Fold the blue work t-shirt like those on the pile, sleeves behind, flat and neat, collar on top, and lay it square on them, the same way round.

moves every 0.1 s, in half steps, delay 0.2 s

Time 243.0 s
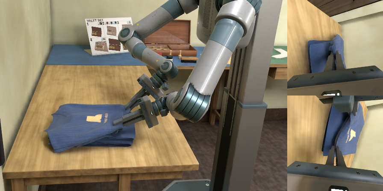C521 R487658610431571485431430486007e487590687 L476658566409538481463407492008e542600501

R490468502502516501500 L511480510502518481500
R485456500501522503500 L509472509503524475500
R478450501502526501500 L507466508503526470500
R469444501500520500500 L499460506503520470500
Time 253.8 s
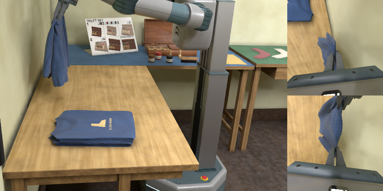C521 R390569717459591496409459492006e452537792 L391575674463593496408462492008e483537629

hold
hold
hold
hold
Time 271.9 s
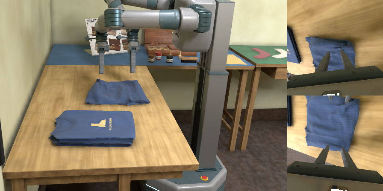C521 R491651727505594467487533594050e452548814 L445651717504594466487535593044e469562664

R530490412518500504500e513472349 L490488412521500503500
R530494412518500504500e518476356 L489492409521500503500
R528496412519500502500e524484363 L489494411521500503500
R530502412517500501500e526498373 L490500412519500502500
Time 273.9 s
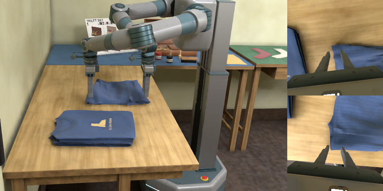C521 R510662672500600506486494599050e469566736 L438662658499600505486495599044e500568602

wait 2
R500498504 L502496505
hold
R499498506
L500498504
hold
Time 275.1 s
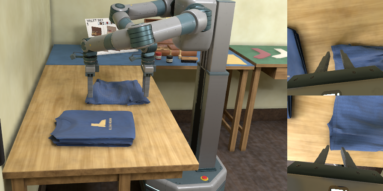C521 R510662672499600506486494599050e469566737 L438662658499600505486495599044e500568603

R504518502e502546505 L501518503
R504526500e500546509 L501524503
R504530500e504548506 L500528504
R503532499e506552505 L500532504
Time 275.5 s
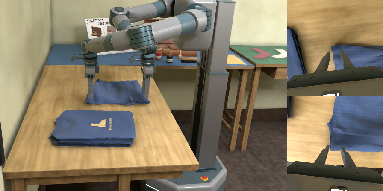C521 R510664672499600506486494599050e468571737 L438664659499600505486495599044e500570603

R503532499e505548509 L500532504
R503530499e506542505 L502530505
R502526501e505530503 L502526505
R502522501e504518502 L500520504
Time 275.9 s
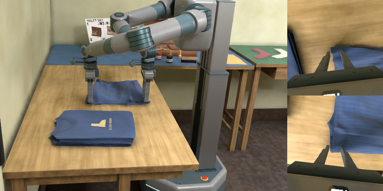C521 R510670671500600506486494599050e469579738 L437670659499600505486495599044e499572604

R502516501e502510501 L501514503
Re502508501
hold
hold
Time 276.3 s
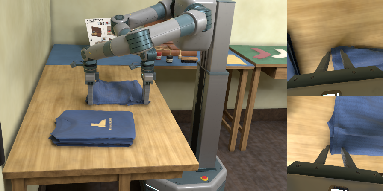C521 R510673671499600506486494599050e470583738 L437673659499600505486495599044e499575605

R502504501498500499500
hold
L501498503
R504502502498500499494 L501498503500500500495
R503504499 L502498501
R504504497498500499494 L501500498500500500496
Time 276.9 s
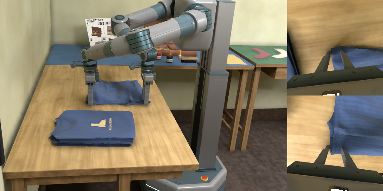C521 R510673671499600506486494599050e470583738 L437673659499600505486495599044e499575605

R504506495 L502500496
R503506493498500499493e503518504 L503500495500500500495
R503506493e505526504 L503500495
R504506491498500499494e505524503 L503500495500500500495
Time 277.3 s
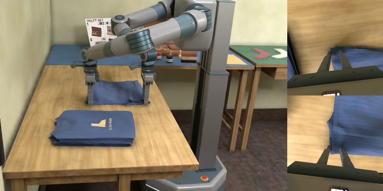C521 R510673671499600506487494599040e471583738 L437674659499600506486494599035e499575605

R504506491e504514500 L503498495
R504506491496498498493 L503498495500500500495
R504506491 L503498495
R504506491496500498494 L503498495498500499495
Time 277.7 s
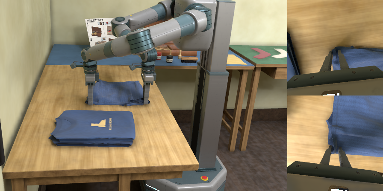C521 R510673670499600507487493599028e472585737 L438674658499600506486494599025e499575604

R503506493498500499500 L503498495
R503506493498500499492 L501500494498500499495
R503506493
R503506493 L503500495
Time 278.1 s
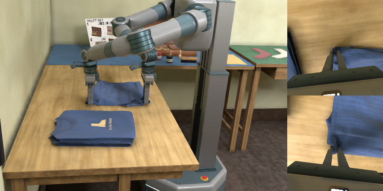C521 R510673668499600506487494599018e472585737 L438674657499600505486494599016e500575604

R503506493
R503506495498500499494 L502498496499500502494
R504506497498500499494 L501498498499500502494
hold
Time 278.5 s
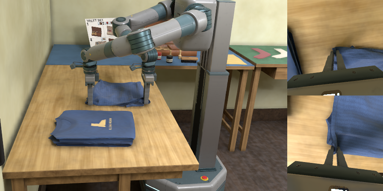C521 R510673667499600506486494599012e473585736 L438674656500600505486495599012e500575604

L502500501500500500500
R500506500
hold
hold
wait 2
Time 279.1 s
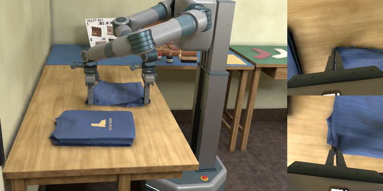C521 R511673667499600506486494599008e473585735 L438674656499600505486495599005e500575603

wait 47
R501500503 L502492501
R501492503500500500500 L501484503502500501500
R500480504 L500472504
R499466506503500499500 L500460509504500502500
R499452511504500500500 L500448513504500500500
R499442517 L502440519504500500500
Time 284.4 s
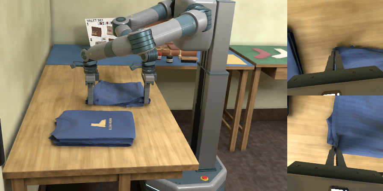C521 R511672667499600506486494599007e473585735 L438672656499600506486494599005e501574603

R499438522504500500500 L501438522504500500500
R497438525504500500500 L501438527504500500500
R495438529506500501500 L500438529504500500500e495472502
R496440531 L500440533504500500500e490474507
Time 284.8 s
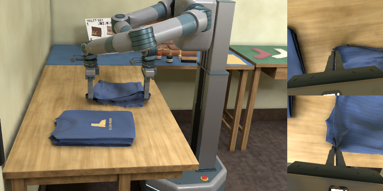C521 R510664669499600508487492599006e471580736 L438664658499600508486491599005e501571601

R497442536505500503500 L498442537504500500500e489476508
R495446540 L498444541504500500500e489476508
R495452540506500501500e482462520 L499450539504500500500
R496460538e485470517 L498458537504500502500
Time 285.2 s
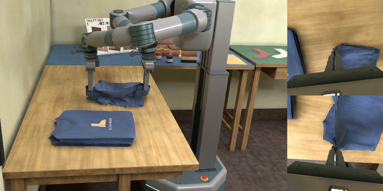C521 R509654673499599511487489598006e468574738 L437654663498599511486489598005e501566602

R497466530 L499466530504500502500
R498476523 L500476524
R500486515502500501500
R500492509 L500492509
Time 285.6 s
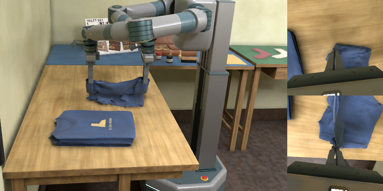C521 R508647679498599513486487598006e466569741 L437647668498599513486487598005e499562603

R502496505
hold
hold
hold
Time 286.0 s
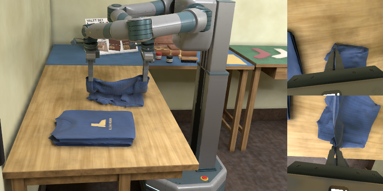C521 R508646681498599514487486598006e465568742 L436646670498599514486486598005e498562604

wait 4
R501498503 L503496504
R500492509 L502490510
R499482517 L501482516
R498472528 L498472528
R498462537498500499500 L498462539498500499500
R497452549 L496452551
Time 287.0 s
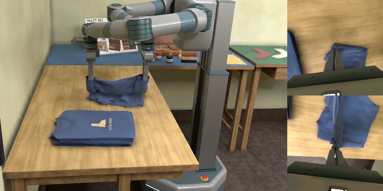C521 R508644682498599514486486598006e464567743 L436644671498599514486486598005e498561604

R495444559498500499500 L496444560496500500500
R494442565498500499500 L496440566
R494442570 L496440571
R495444573498500499500 L497444573498500499500
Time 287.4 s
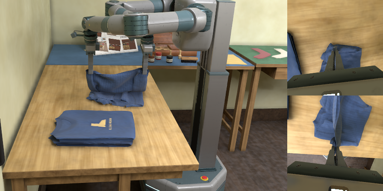C521 R507637689498599512486487598006e461563749 L435637679498599513486487598005e494558608

R494448574498500499500 L494446574498500499500e460468557
R493452576496500500500 L494452579496500498500
R494456579496500500500 L493456581494500499500
R493458581496500500500 L495458582494500499500
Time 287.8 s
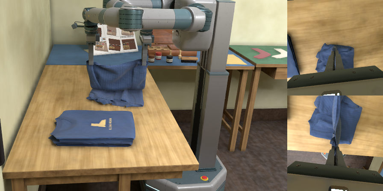C521 R505628700499599511486489598006e456558759 L434628691498599511486489598005e488553616

R495460582494500499500 L495460582494500499500
R494462583494500499500 L495462582492500498500
R494466583494500499500 L494464583491500500500e462472586
R493470585495500497500 L495468586491500500500e465470590
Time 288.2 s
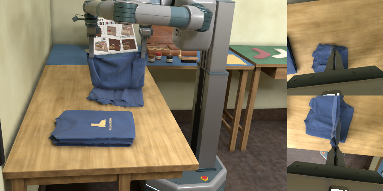C521 R504622713499600507486493599006e453553772 L433622703499600508486492599005e482548627

R496472584495500497500 L495470586493500501500
R496474580495500497500 L496474580494500499500
R497478569494500499500 L497480569494500499500
R497484554 L497484554
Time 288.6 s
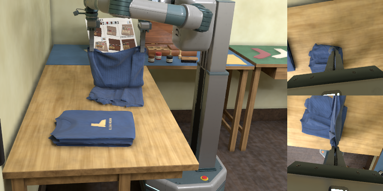C521 R503617727500600503486497599006e450551788 L432617717499600503486497599005e476543640

R498490541 L498488541
R502494525
R503496512500500500500
R503498504
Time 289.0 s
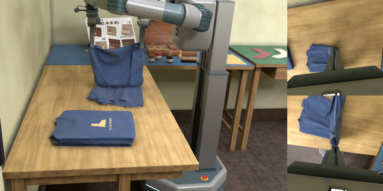C521 R502615735500600500486500599006e450549800 L431614726500600501486499599005e473542651

L502498501
hold
L502498501498500499500
hold
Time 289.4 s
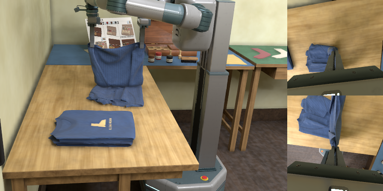C521 R502614736500600500486500599006e450549802 L431614726500600501486499599005e473542652

hold
hold
hold
hold
R504498497 L504498497
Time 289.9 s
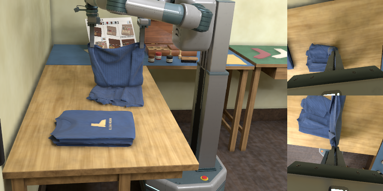C521 R502615736500600500486500599006e450549802 L431614726500600500486500599005e472541653

hold
hold
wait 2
L503498499
R503500499 L502498496 B500500499
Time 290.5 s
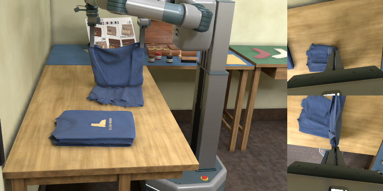C521 R502614736500600500486500599006e450549801 L431614726500600500486500599005e472541652

R503500495 L502498492 B500500497
R502498492500498500500 L504498486500498500500 B500500496
R503498488 L504498482 B499499494
R502498486500496500500 L505498476500496500500 B499499492
R503498484500494500500 L505498471500494500500 B499499490
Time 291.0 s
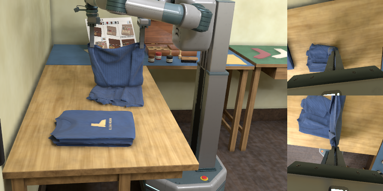C521 R502615736500600500486500599006e450549802 L431614726500600500486500599005e472542652

R501498478500494500500 L503498464500494500500e509496471 B499498488
R501498474500492500500 L502500457500492500500 B499498487
R502498472497492501500 L504498453500492500500 B499498486
R503498470497492501500 L505498447500492500500 B499498484
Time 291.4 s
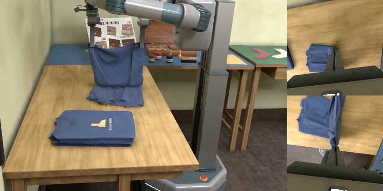C521 R502615736500600501487499599006e453549804 L431614727500600500487500599005e471542652

R503498466500492500500 L505498441500490500500 B499498482
R501498465500490500500 L506498439500490500500 B498498481
R501500461500488500500 L506498435500488500500 B498497481
R502498459499488502500 L508498431498488499500 B498497480
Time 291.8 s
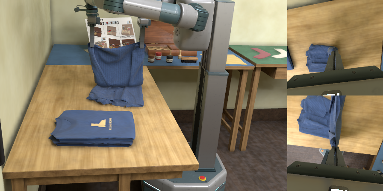C521 R502614736500600500487500599006e456550806 L431614727500600500487500599005e469541651

R502498459499488502500 L507498428497488501500e521498441 B498497478
R502498457500488500500 L506498426498488499500e522500439 B498497477
R503498455500488500500 L507498424500488500500e523500436 B498497477
R501500454498486499500 L508498422500488500500e526500435 B498497477
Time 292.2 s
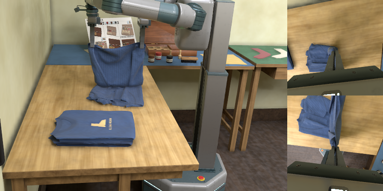C521 R502614736500600500487500599006e460550809 L431614727500600500487500599005e467541650

R502500453497486501500 L507498419500486500500 B498497476
R501498454499486502500 L507498419500486500500 B498497476
R501498454499486502500 L507498419498486499500 B498497476
R501498454500486500500 L507498419498486499500 B498497476
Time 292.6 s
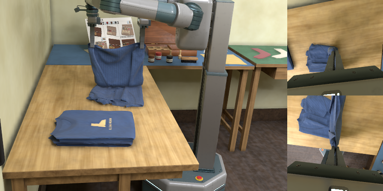C521 R502615736500600500487500599006e465550812 L431614726500600500487500599005e465541649

R502498453500486500500 L507498419498486499500 B498497476
R501498454500488500500 L508498422500486500500e530500435 B498496477
R503498455500488500500 L509496425500488500500 B499496477
R504498458497488501500 L508496426499488502500 B499497478
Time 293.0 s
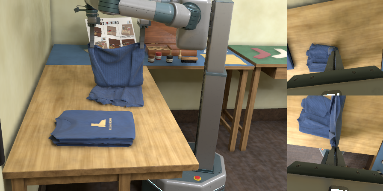C521 R502615736500600500486500599006e471550814 L431615726500600500486500599005e464542648

R502498459497488501500 L507498428498488499500 B498498478
R502498459497488501500 L507498428498488499500 B498497479
R503498460500488500500 L507498433500488500500 B498497480
R503498464500488500500 L506496439500488500500 B498498482
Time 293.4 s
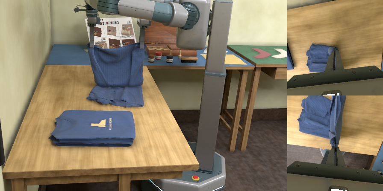C521 R502615736500600500486500599006e476550816 L431615725500600500486500599005e463542647

R502498468500490500500 L506498443500490500500 B499498483
R502498468500492500500 L506498445500492500500 B499498484
R500498471499492502500 L504498449499492502500e523498460 B499498486
R503498475499492502500 L505498456497492501500e519500465 B499498487
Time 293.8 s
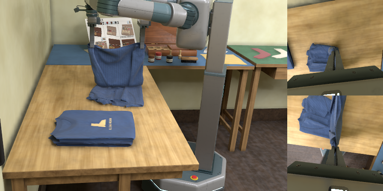C521 R502614735500600500485500599006e481550816 L431614725500600500485500599005e462543646

R504498478 L507496461e517500468 B499498489
R502498481500494500500 L507498466498494499500e514502474 B499499490
R503500484 L505498471e513502477 B499499492
R502500486500496500500 L502498477500496500500e511502481 B499499494
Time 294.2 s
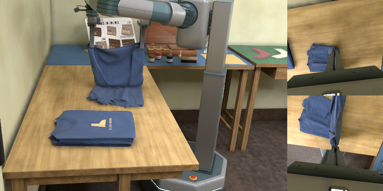C521 R502614735500600500485500599006e484550817 L431614724500600500485500599005e462543645

L503498484e506506487 B500500496
R503498495 L504496491500498500500
R503498499500498500500
hold
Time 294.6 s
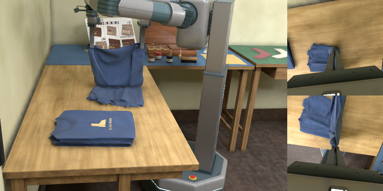C521 R502615734500600500485500599006e485550817 L431614723500600500485500599005e462543644

R504498502
hold
L504498502
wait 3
R503498504
R502500510 L502498510
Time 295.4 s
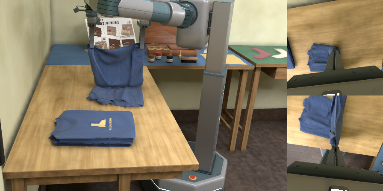C521 R502615734500600500484500599006e485550816 L431614722500600500484500599005e462543644

R501500521 L501500521
R500502533497500501500 L499502535497500501500
R499504546496500500500 L497504549496500500500
R497510558494502499500 L495508562
R495514568 L495512573494502499500
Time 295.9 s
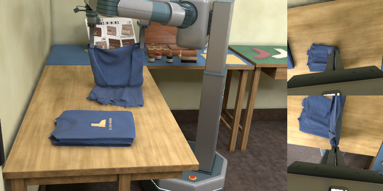C521 R502615736500600500484500599006e485550819 L431615725500600500484500599005e461543646

R495518573495502497500 L495518577
R496520575494500499500 L494522579494502499500e465500590
R494524574494502499500 L494524579
R496526575494502499500 L494524579494502499500
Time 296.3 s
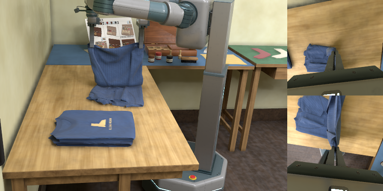C521 R501617746500600497485503599006e487553831 L429617735501600497485503599005e456543657

R497528573 L495526577
R495530573494502499500 L495530577493500501500
R495534573 L496536575493500501500
R496538571494500499500 L497538573
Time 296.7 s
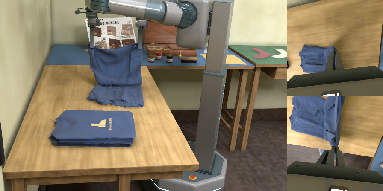C521 R499621758501600493486507599006e490558846 L428621748501600493486507599005e451544671

R496542571494500499500 L496542571496500500500
R496546566494500499500 L496546566496500500500
R495550564 L495550564494500499500e492528584
R496554560496500500500 L496554560
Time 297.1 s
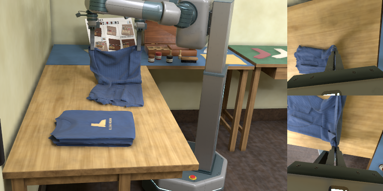C521 R498628769502599490486510599006e496564860 L427628759502599490486510598005e448547685

R496556560496500500500 L497556558496500500500
R497558558494500499500 L497556558496500500500
R495558557494500499500 L497558558495500502500
R495558557494500499500 L495556557493500501500
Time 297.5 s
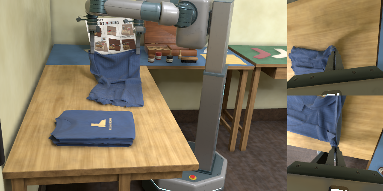C521 R497636779502599487486513598006e504571872 L425636769502599487486513598005e446552698

R495558557 L496558556
R495556557496500500500 L496556556494500499500
R497556558494500499500 L498558556496500500500
R495556557493500501500 L497556558494502499500e521542596
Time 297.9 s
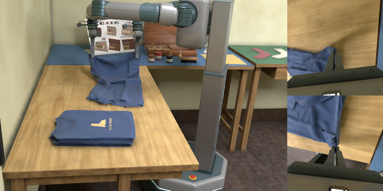C521 R496646789503599484486517598006e513578882 L424646779502599483486517598005e447559711

R497558558493500501500 L497556558
R495558557493500501500 L495556557493500501500
R496558556494500499500 L497558554
R495556553494500499500 L497558554493500501500
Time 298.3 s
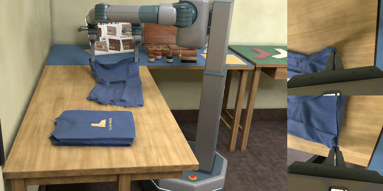C521 R495655798503598480486520597006e523584890 L423655788503598480487520597005e449566725

R495554548 L498552547
R496546542496502500500 L498546541496500500500
R497538534 L498536532
R499526526497500501500 L498528523497500501500
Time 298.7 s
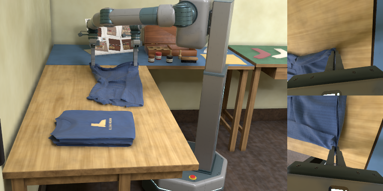C521 R494665807503597476486524596006e532588896 L422665797504597476487524596005e455574740

R500516515 L499516513
hold
R500502500500500500500
hold
